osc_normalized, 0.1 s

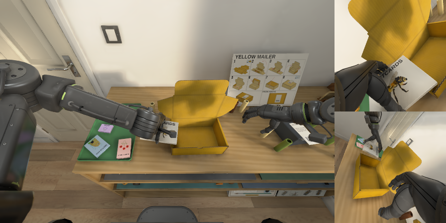R 400 -323 193, 9 11 -99, 64 76 14, 55, tips 12 6 104, 17 73 105, 4 73 105, -10 74 102, -23 75 91. L 424 28 127, -1 -1 -100, -98 18 1, 81, tips 13 17 100, 18 -97 100, 4 -97 101, -11 -96 99, -23 -89 85. Base. Head 0 49. Camera 132 -1 581, 66 0 -75, 0 -100 0

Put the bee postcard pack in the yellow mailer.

[0.000, 0.000, 0.000, 0.000, 0.000, 0.000, -0.36, 0.000, 0.000, 0.000, 0.000, 0.000, 0.000, 0.000, 0.000, 0.000, 0.000, 0.000, 0.000, 0.000, 0.000, 0.000, 0.018, -0.146, 0.000, 0.000, 0.002, 0.037, -1.00, 0.000, 0.000, 0.000, 0.000, 0.000, 0.000, 0.000, 0.000, 0.000, 0.000, 0.000, 0.000, 0.000, 0.000, 0.000, 0.000, 0.000, 0.000, 0.000, 0.000]
